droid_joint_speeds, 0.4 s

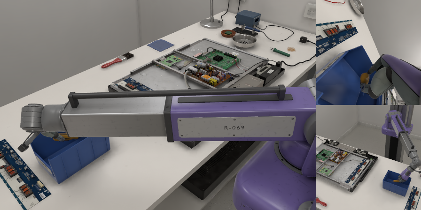R joints -38 84 242 -44 -73 40, 725 356 929, -3 -46 -89, 100 -5 -1, 6, tips 15 26 122, 16 61 122, 7 33 74, -8 29 67, -17 31 59. Torso joints 689. Camera -45 626 1596, 57 -56 -59, -71 -70 -2

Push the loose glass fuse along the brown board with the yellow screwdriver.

[0.00, 0.04, -0.015, -0.14, -0.14, -0.11, 1.00, 0.000, 0.000, 0.000, 0.000, 0.000, 0.000, 0.000, -0.001, 0.004, 0.000, 0.000, 0.000, 0.000, 0.000, 0.000, 0.000]
